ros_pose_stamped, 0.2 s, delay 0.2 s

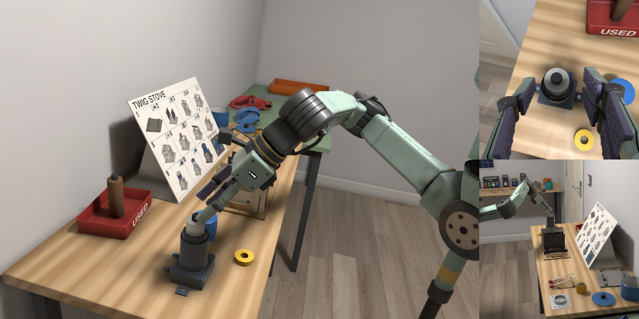R 736 -63 168, 61 -6 -79, -12 -99 -1, 57. Camera 752 477 514, -11 -90 -41, -99 8 10
pose: {position: {x: 0.7362, y: -0.0630, z: 0.1676}, orientation: {x: 0.944, y: -0.059, z: 0.325, w: 0.014}}
gripper: {position: 0.0571}

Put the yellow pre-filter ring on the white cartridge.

pose: {position: {x: 0.6661, y: -0.0975, z: 0.1754}, orientation: {x: 0.984, y: -0.061, z: 0.167, w: 0.010}}
